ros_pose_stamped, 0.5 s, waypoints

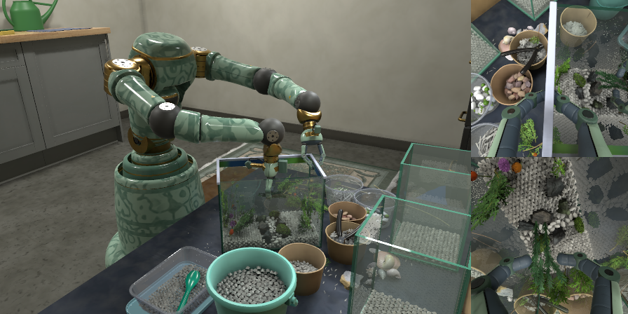R 559 -114 120, 0 0 -100, -35 94 0, 22, tips 0 -21 85, 0 11 85. L 635 -23 185, 35 -46 -82, -79 -61 0, 0, tips 0 4 97, 0 -6 97. Camera 993 -860 578, -55 75 -38, 82 58 -4
right_pose: {position: {x: 0.5592, y: -0.1139, z: 0.1198}, orientation: {x: -0.175, y: 0.985, z: 0.002, w: 0.001}}
right_gripper: {position: 0.0218}
right_thumb: {thumb_x: 0.0000, thumb_y: -0.0214, thumb_z: 0.0850}
right_index: {index_x: 0.0000, index_y: 0.0114, index_z: 0.0853}
left_pose: {position: {x: 0.6353, y: -0.0227, z: 0.1851}, orientation: {x: 0.856, y: -0.420, z: 0.271, w: 0.133}}
left_gripper: {position: 0.0000}
left_thumb: {thumb_x: 0.0000, thumb_y: 0.0044, thumb_z: 0.0967}
left_index: {index_x: 0.0000, index_y: -0.0056, index_z: 0.0967}

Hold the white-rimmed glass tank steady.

right_pose: {position: {x: 0.5596, y: -0.1142, z: 0.0478}, orientation: {x: -0.180, y: 0.984, z: 0.002, w: -0.002}}
right_gripper: {position: 0.0079}
right_thumb: {thumb_x: 0.0000, thumb_y: -0.0150, thumb_z: 0.0824}
right_index: {index_x: 0.0000, index_y: 0.0038, index_z: 0.0821}
left_pose: {position: {x: 0.6352, y: -0.0228, z: 0.1853}, orientation: {x: 0.856, y: -0.420, z: 0.271, w: 0.133}}
left_thumb: {thumb_x: 0.0000, thumb_y: -0.0110, thumb_z: 0.0880}
left_index: {index_x: 0.0000, index_y: 0.0130, index_z: 0.0855}
